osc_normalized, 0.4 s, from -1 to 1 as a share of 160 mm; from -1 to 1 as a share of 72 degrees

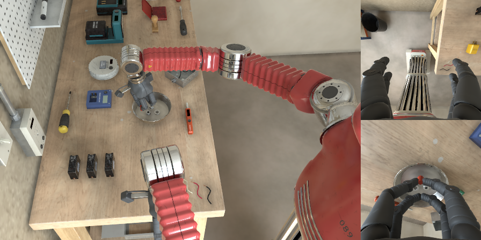R 521 -560 72, -12 -7 -99, 51 -86 0, 4, tips 19 -10 145, 18 10 144, -18 5 143, -18 -5 143. L 470 -39 249, 0 0 -100, 0 -100 0, 126, tips 18 74 147, 18 -74 147, -18 -74 147, -18 74 147. Camera 468 302 1055, -6 -62 -78, -100 8 1

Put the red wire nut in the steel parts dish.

[-0.003, -0.007, -0.167, 0.000, 0.000, 0.000, 1.00, 0.000, 0.000, 0.000, 0.000, 0.000, 0.000, 0.000, 0.000, 0.000, 0.000, 0.000, 0.000, 0.000, 0.000, 0.000, 0.000, 0.000, 0.000, -1.00, 0.000, 0.000, 0.000, 0.000, 0.000, 0.000, 0.000, 0.000, 0.000, 0.000, 0.000, 0.000]
